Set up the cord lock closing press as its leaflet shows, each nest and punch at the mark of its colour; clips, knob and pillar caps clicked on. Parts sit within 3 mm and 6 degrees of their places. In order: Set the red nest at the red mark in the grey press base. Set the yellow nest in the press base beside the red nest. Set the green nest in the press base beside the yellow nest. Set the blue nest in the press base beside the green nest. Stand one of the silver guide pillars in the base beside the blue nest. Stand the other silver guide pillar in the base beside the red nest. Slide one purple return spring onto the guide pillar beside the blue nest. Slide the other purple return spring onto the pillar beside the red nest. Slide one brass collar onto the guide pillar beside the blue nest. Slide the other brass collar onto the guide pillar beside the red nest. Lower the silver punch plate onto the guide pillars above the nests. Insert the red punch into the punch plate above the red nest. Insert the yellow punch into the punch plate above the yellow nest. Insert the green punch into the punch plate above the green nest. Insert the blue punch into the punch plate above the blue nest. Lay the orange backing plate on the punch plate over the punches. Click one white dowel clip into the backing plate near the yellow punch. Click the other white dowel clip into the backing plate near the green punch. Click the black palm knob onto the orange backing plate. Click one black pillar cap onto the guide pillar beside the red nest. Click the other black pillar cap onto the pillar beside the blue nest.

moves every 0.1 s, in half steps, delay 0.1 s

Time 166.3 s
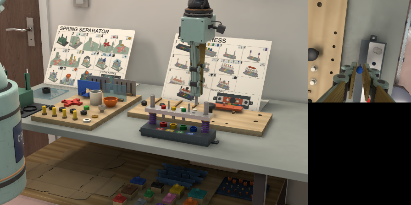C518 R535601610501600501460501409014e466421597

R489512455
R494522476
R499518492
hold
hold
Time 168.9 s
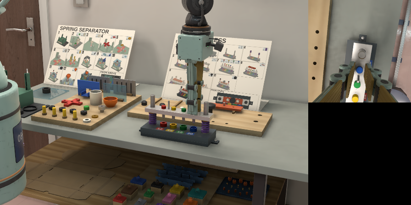C518 R533615603500600500460500409026e475428595

hold
R500492500
R500478500
R502456506
R509438517
R521444539
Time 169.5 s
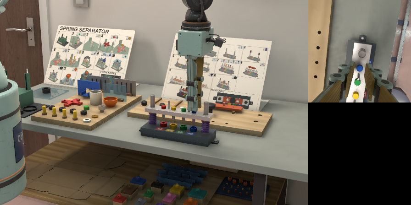C518 R534609604501600500460501409026e469423595

R535466566
R547492587500500502528
R551508594
R551516592
R549524593
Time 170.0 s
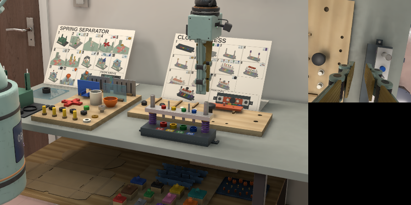C518 R544603623500600499459499409031e473428608

R549528591
R549532589
R549534589
R547536589
R547540585
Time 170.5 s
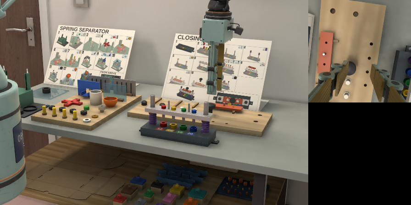C518 R557610647499600499459499409054e482442622

R544544581502498498500
R539546571
R530546558
R521538537
R514530521
